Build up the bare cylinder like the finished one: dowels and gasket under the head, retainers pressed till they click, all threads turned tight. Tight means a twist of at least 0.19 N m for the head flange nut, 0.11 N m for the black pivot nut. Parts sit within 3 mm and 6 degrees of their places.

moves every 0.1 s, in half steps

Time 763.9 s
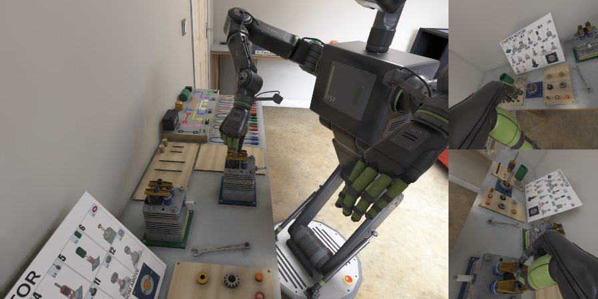C534 R515617422500600499450499414002t515535624i516558625m507545563r490543556l478542551e514538514 L565577335500600501591500542096t515512623i521394624m504394625r487393622l472396602e644575323

R500500504500592500500
R502500502500600500500
R502500502500602500500e497500400
R502500502500604500500
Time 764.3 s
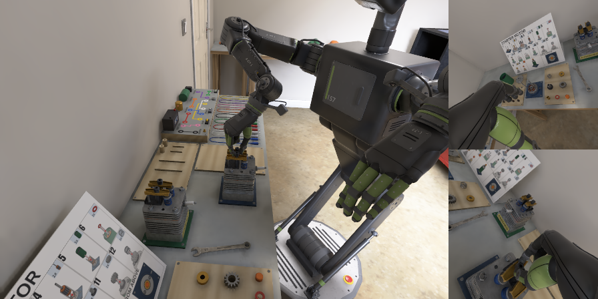C534 R515617422500600498406499467002t515535624i516559625m507545563r490543556l478542551e512542499 L565577334500600501591500542096t515512623i521394624m504394625r487393622l472396602e644575323

R502500502502600500500e509498402
R502500504502588500500e513498416
R502500504502572500500
R502500504500544500500
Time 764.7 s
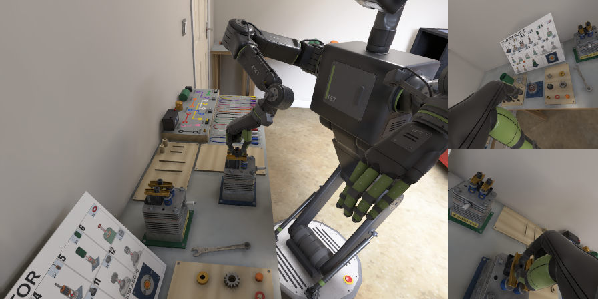C534 R515617422499600498405499531002t515535624i516559625m507545563r490543556l478542551e514542482 L565577334500600501591500542096t515512623i521394624m504394625r487393622l472396602e644575323

R502500504500518498500
hold
hold
R504500502502494500500t501511496i502489496
